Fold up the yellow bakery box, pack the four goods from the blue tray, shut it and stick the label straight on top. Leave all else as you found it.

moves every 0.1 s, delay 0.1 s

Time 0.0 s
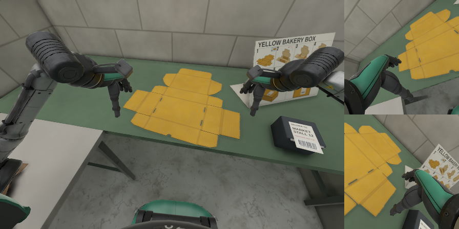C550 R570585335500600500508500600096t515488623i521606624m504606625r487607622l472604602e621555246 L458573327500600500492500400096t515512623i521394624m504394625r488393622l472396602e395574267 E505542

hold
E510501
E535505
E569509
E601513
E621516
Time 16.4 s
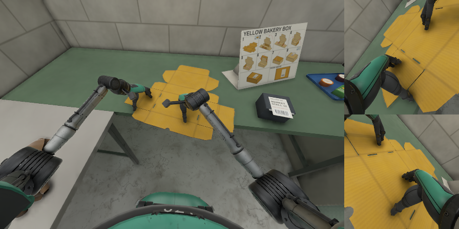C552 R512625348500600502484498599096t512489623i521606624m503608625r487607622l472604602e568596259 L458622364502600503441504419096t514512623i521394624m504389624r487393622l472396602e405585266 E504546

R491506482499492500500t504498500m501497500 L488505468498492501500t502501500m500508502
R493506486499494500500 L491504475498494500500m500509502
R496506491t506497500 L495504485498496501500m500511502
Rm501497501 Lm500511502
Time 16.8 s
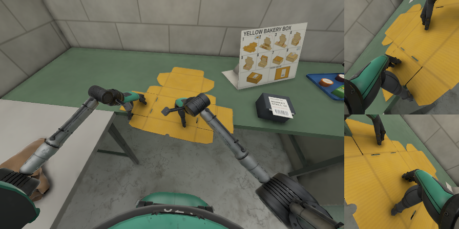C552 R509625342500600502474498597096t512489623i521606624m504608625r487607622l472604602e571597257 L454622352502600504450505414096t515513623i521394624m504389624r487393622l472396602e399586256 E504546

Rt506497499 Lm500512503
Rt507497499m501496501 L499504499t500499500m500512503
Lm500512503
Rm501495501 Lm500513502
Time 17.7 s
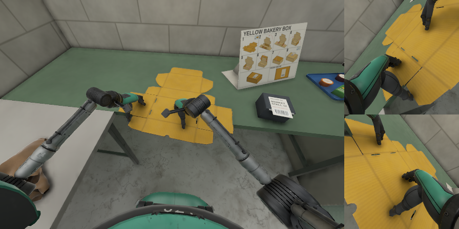C552 R509625341500600502473498596096t516487623i521606624m504608625r487607622l472604602e571597256 L454622351501600504450505413096t515512623i521394624m504394625r487393622l472396602e399585255 E504546

R496506494499497500500m501494501 L496505488497497500500m500511502
R495506491499495500500m502493501 L494506483497496501500
R495506490498494500500t503500500 L494505481497495501500
R496506491498495500500 L494505483497495501500
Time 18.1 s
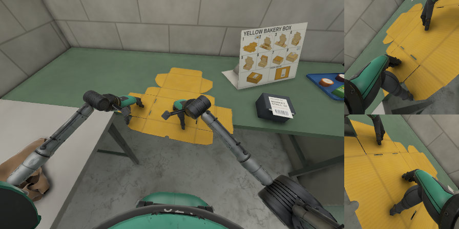C552 R507624339499600502468498595096t516488623i521606624m504606625r487607622l472604602e572597255 L452622346502600504455505411096t515512623i521394624m504395625r487393622l472396602e396585250 E504546

R496506493499497500500m501495502 L496505487497496501500
R497506496499498500500t501499500 L497505492m500509502
R498506497
hold
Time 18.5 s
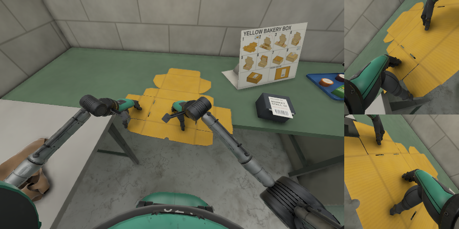C552 R507624338499600503465497593096t516489623i521606624m504605626r487607622l472604602e573597255 L451622342502600504458505409096t515512623i521394624m504395626r487393622l472396602e395585247 E504546

Rt502498499 L499506499m500508501
Rm502497501
hold
Rt502498499
Rm501498500
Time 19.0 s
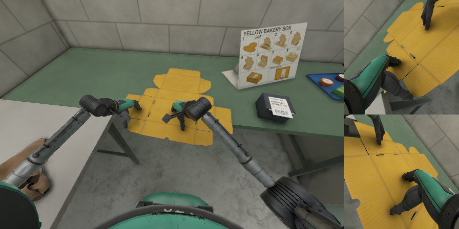C552 R507624338499600503465497593096t516488623i521606624m505605626r487607622l472604602e573597255 L451622342502600504458505409096t515512623i521394624m504395625r487393622l472396602e395585247 E504546

Rt501499499 Lm499507501
Rt504500500 L499506497
R499506498498499500500 L499506495497498501500
R498505497498497500500t502501500m500498501 L498505492497497501500m500507502
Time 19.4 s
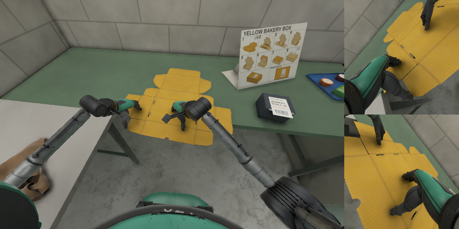C552 R507625337499600503464497593096t516488622i521606624m504605625r487607622l472604602e573597255 L451622342502600504459504409096t515512623i521394624m504393625r487393622l472396602e395585246 E504546

R498505496498496500500t502502500m500499501 L497505490497497501500
R497506495498496500500t502502500 L497505490498497501500
R497506495498497500500t503502500m502498501 L498505490498497500500
Rt501502500 L498505493497497500500m501510502
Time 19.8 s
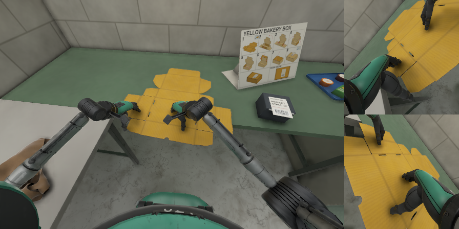C552 R506625336499600502460498592096t516491622i521606624m503608625r487607622l472604602e574597255 L450622338502600505463505407096t515512623i521394624m503392625r487393622l472396602e394585243 E504546

Rt502501500 Lm501510502
Rt503500500m503496501 L499505498m501511502
R499505499498499499500t502500500 Lm500511502
Rt499501500m503496501 Lm500511502
Rt503500501
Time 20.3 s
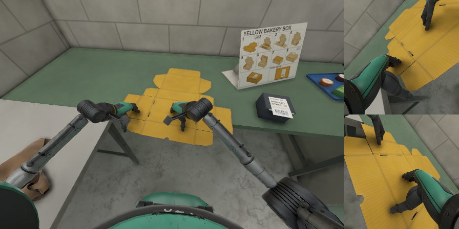C552 R506625336499600502459498591096t516491622i521606624m504607625r487607622l472604602e574597255 L450622337502600504465505407096t515512623i521394624m504392625r487393622l472396602e394585242 E504546

Rt502500501m502496502 Lm500511501
Rt501500501 Lm500512501
Rt503500500m501496501
Rm501496501
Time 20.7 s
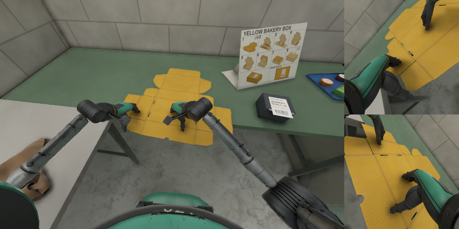C552 R506624336499600502459498591096t517491623i521606624m505607625r487607622l472604602e574597255 L450622337502600504464505407096t515512623i521394624m504395625r487393622l472396602e394585242 E504546

R500503499t502500500 L499502499m501509502
R500495500498501500500t503501500m500496501 L499494499
R501489504499503500500t501501500 L499487504
R504490514499510500500t501499500m499499500 L499486519498499501500m500501500
R507497522499515500500t500496500m499502499 L500491534498497501500m500493499
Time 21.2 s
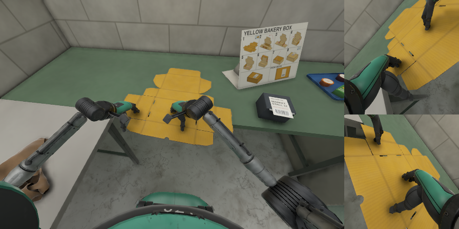C552 R506622337499600501462499592096t519492623i521606624m505603626r487607622l472604602e572596256 L450619338501600502465502406096t515512623i521394624m505403627r487393622l472396602e395584246 E504546

R508503525500516500500t499496500m499503499 L500497547498496501500m499491498
R507505522500514500500t500497500 L500499554498496501500
R505507513500509500500t497499500 L500500556498496501500
R502508504 L500501551498496501500
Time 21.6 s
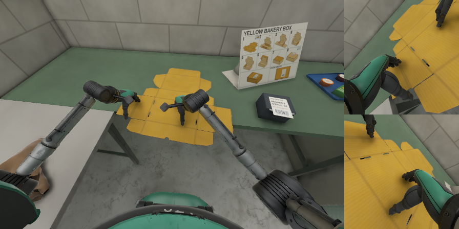C552 R509623346499600500483499598096t518488623i521606624m504606625r487607622l472604602e567596259 L450617358500600499470499405096t515512623i521394624m504395625r487393622l472396602e405585264 E504546

R500506500 L500504538
R500503499 L500507524500498500500
Rt499501500 L500512511
Rt498501500 L500512503
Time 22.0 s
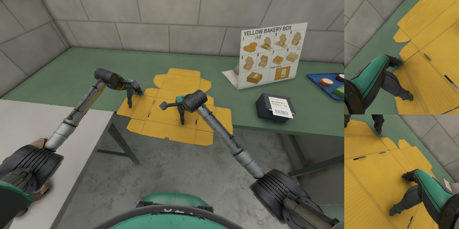C552 R509624347500600501484499599096t516487623i521606624m504606625r487607622l472604602e567596259 L450619372499600496473496404096t515512623i521394624m504394625r487393622l472396602e412584273 E504546

R500503499500498500500 L499508495501498500500
R500503498500497500500 L499502490501497500500
R500503497499496500500m501501500 L500501488500497500500
R500502497499496500500 L500501488499497500500m501501501
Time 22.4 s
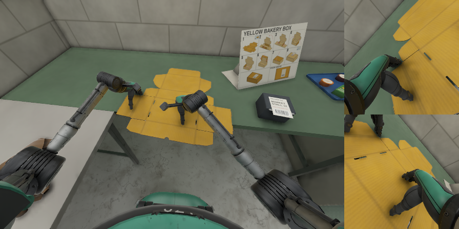C552 R509624346499600501482498598096t516488623i521606624m503607625r487607622l472604602e568596259 L450621370500600498476498403096t515512623i521394624m504393625r487393622l472396602e410586270 E504546

R501502498500496500500m501500501 L500501488499497500500
R501503498500497500500t498500500 L500501490499497500500
Rm501499501 L500501494m500503501
R500503499
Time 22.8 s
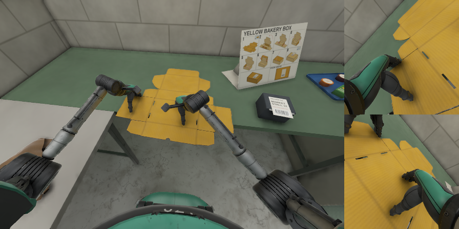C552 R510624346499600501478498598096t515488623i521606624m504607625r487607622l472604602e569596259 L450621366500600497480497402096t515512623i521393624m504391625r487393622l472396602e409587267 E504546

Li500502501m500504501
hold
Lm500505501
hold
Rt499501500
Rm500499500 Lm501505501
Rt499502500
Lm501506501
Rt500503500
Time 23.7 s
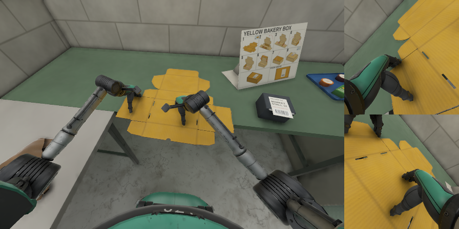C552 R510624346499600501478498597096t515488622i521606624m504607625r487607622l472604602e569596259 L450621366500600497480497402096t515512623i521394624m504393625r487393622l472396602e409587267 E504546

hold
Rt500504500
Rt500504501m501498500
Rt500504501
hold
Rm500498501 Lm500506500
Rm500497501
hold
Li501501500m500504501
hold
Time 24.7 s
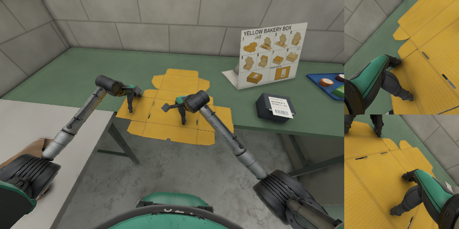C552 R510624346499600501478499597096t515489622i521606624m504607625r487607622l472604602e569596259 L450621366500600497480497402096t515512623i521395624m504395625r487393622l472396602e409587267 E504546

Rt501503501
hold
Li500502501m500503501
Rm500497501
Li500501500
hold
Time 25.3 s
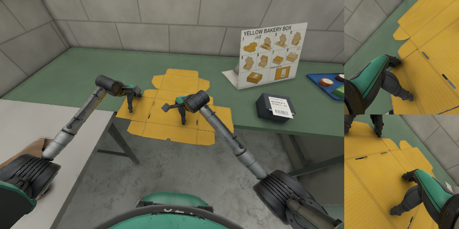C552 R510624346499600501477499597096t515489623i521606624m504607625r487607622l472604602e569596259 L450621366500600497480497402096t515512623i522395625m504395625r487393622l472396602e409587267 E504546

Lm500502501
hold
Rm500496501 Li499502501e505504499
Li499504501e516511496
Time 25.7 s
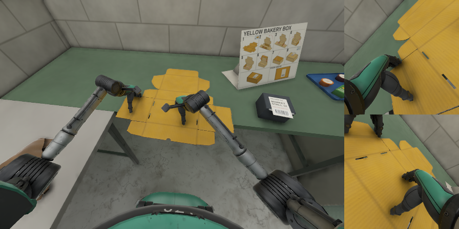C552 R510624346499600501477499597096t515489623i521606624m504607625r487607622l472604602e569596259 L450621366500600497480497402096t515512623i521395624m504394626r487393622l472396602e409587267 E504546

Li499500501m500502501e526517494
Li500500501e531518494
L500502499499500501500e533518495
Li500499499e535515496
